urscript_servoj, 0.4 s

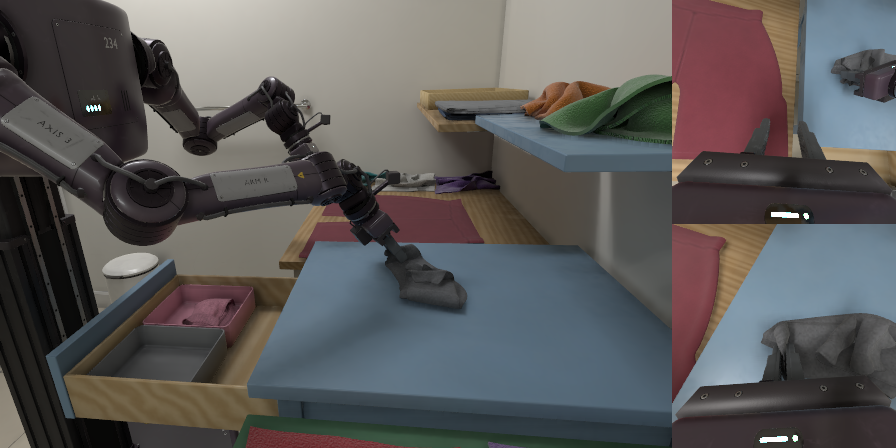R joints 47 -3 -58 58 -27 -54 59, 631 131 162, 54 21 -81, 44 -90 6, 6. L joints -8 50 15 125 -79 -36 104, 458 316 259, 54 -12 -83, 0 -99 14, 40. Torso joints 721. Base. Camera 620 -658 510, -14 93 -33, 99 14 -4
servoj([0.8194, -0.0598, -1.0126, 1.0191, -0.4782, -0.9444, 1.0361]) # right
rq_move(240) # right
servoj([-0.1374, 0.8777, 0.2614, 2.1745, -1.3729, -0.6248, 1.8180]) # left
rq_move(163) # left
set_torso([0.721])
set_base([0.000, 0.000, 0.0000])

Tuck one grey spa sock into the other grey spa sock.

servoj([0.8016, -0.0558, -0.9364, 1.0609, -0.5195, -0.9912, 1.0704]) # right
rq_move(246) # right
servoj([-0.1389, 0.8776, 0.2629, 2.1762, -1.3733, -0.6247, 1.8189]) # left
